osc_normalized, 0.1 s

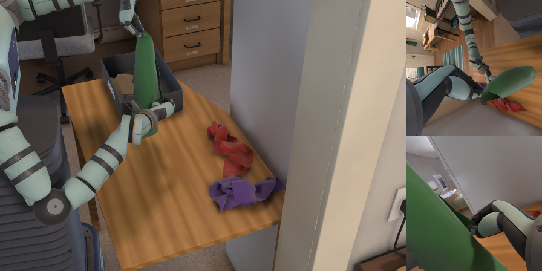R 505 -66 988, 5 96 -28, 100 -5 2, 0, tips 13 34 104, 17 45 104, 4 42 105. L 459 -47 1208, 49 10 -87, 41 85 33, 0, tips 11 -33 105, 18 -40 105, 6 -39 106. Base. Camera 367 -1332 1877, 16 76 -63, 98 -20 0

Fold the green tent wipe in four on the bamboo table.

[0.001, -0.002, 0.004, -0.012, -0.004, 0.026, 0.99, 0.000, 0.000, 0.000, 0.000, 0.000, 0.000, 0.000, 0.000, 0.000, -0.007, -0.008, -0.004, 0.024, -0.029, -0.080, 1.00, 0.000, 0.000, 0.000, 0.000, 0.000, 0.000, 0.000, 0.000, 0.000, 0.000, 0.000, 0.000]
